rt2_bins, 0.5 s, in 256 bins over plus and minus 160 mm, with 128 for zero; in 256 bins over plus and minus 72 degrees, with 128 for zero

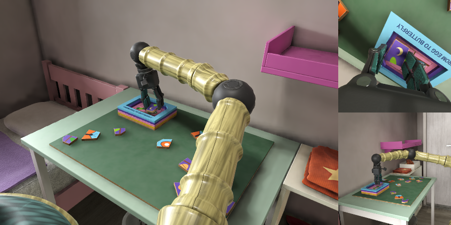R 924 -204 85, -2 -21 -98, 37 91 -20, 51. Camera -114 -228 619, 87 -4 -49, -3 -100 2

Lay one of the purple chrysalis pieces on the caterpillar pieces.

0 128 128 127 128 128 128 147
